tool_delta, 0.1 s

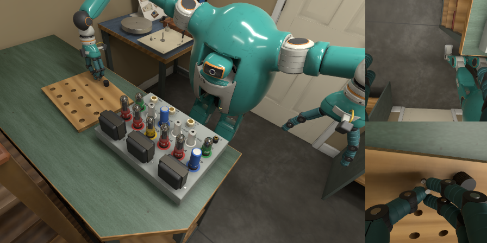R -336 605 817, 10 98 -20, 84 -19 -52, 0, tips 0 -8 145, 12 8 147, -12 3 146. L 376 377 319, 0 100 0, -79 0 61, 126, tips 0 75 145, 12 -74 147, -12 -74 147. Base. Camera 650, 8 73 68, 99 -11 0

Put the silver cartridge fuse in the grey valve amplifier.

R495512466t500504499i500495498m500498500 L500500500 B500500500
